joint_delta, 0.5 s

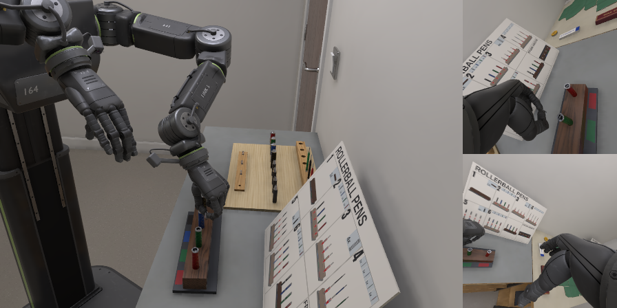R joints 124 46 -113 119 75 -69 76, 510 -148 349, 0 0 -100, 100 0 0, 81, tips 13 -10 103, 18 89 104, 3 90 105, -11 90 102, -24 88 86. L joints 84 24 -109 95 43 -60 84, 562 34 117, -1 0 -100, -99 11 1, 0, tips 14 -30 90, 16 -45 91, 6 -37 54, -9 -34 49, -18 -34 44. Torso joints 801. Base. Camera 977 -480 616, -51 73 -46, 81 58 2

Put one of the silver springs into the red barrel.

R500500500501499501501500 L476375525358524497482500t501496498i500504498m500500500r500500501l501500501 B500500500
